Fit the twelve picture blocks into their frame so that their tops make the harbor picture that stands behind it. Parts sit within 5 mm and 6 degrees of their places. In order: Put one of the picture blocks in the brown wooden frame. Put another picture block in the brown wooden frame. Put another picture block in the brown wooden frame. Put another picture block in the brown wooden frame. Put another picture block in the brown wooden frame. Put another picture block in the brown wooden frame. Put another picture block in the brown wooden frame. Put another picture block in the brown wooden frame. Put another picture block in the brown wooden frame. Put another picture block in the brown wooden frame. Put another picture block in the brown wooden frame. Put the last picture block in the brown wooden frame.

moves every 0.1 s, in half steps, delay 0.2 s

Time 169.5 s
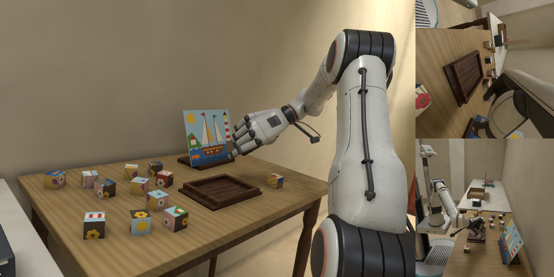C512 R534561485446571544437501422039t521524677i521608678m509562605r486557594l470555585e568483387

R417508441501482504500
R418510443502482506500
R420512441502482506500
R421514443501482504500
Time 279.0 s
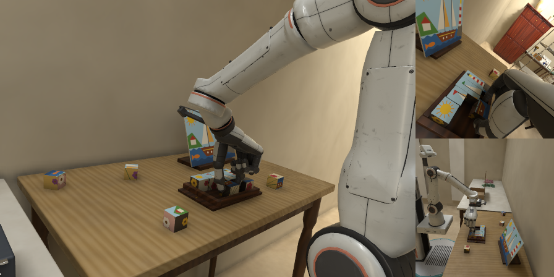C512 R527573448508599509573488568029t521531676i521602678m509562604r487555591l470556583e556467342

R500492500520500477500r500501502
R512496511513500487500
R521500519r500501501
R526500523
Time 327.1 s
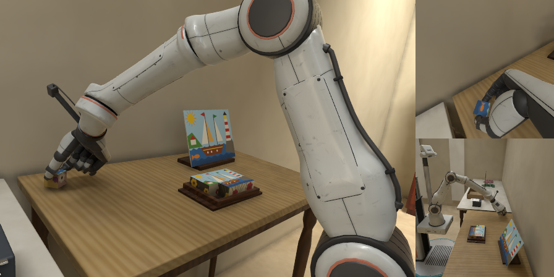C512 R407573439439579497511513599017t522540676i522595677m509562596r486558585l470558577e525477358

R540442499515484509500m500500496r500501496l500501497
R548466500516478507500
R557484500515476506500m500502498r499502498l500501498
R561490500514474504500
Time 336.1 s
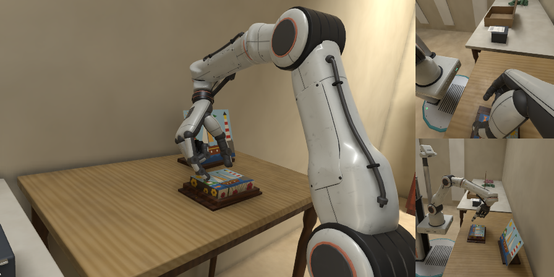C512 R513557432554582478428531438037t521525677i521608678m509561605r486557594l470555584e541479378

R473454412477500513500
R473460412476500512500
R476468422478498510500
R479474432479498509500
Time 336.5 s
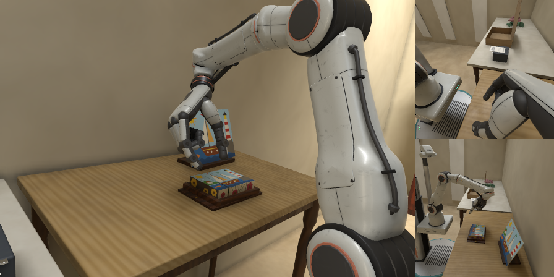C512 R506545412544584467425514435038t521525677i522608678m509561605r486557594l470555584e545473366

R484484451484498505500
R491490469490500503500
R496496485493500501500
hold
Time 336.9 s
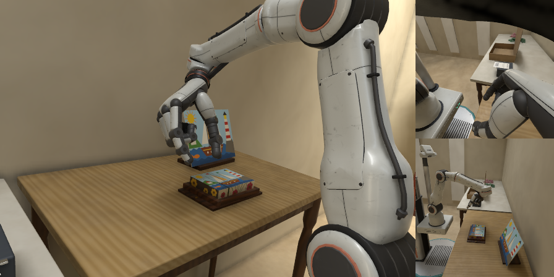C512 R502540400540582460426503432038t521525677i522608678m509561605r486557594l470555584e546472362

hold
R502500499
hold
hold
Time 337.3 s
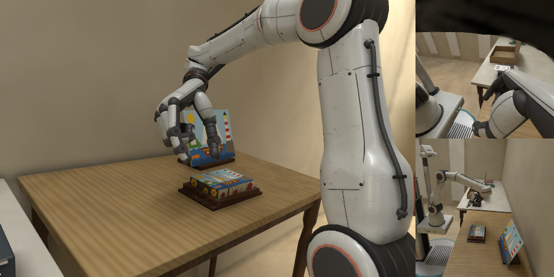C512 R501539398540581457427500432038t521525677i522608678m509561605r486557594l470555584e545472362

hold
hold
hold
hold
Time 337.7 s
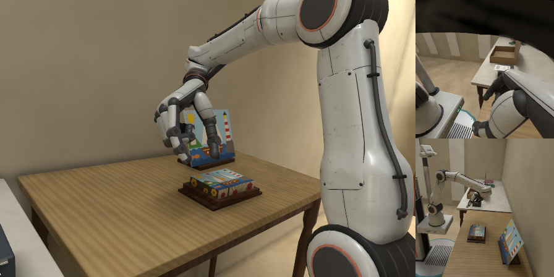C512 R501540398540581457426500432038t521525677i522608678m509561605r486557594l470555584e545472362

hold
hold
hold
hold
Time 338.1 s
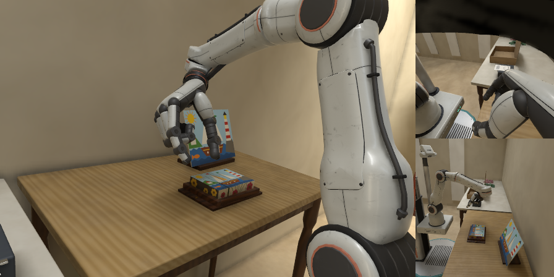C512 R501540398540581457426500432038t521525677i522608678m509561605r486557594l470555584e545472362

done
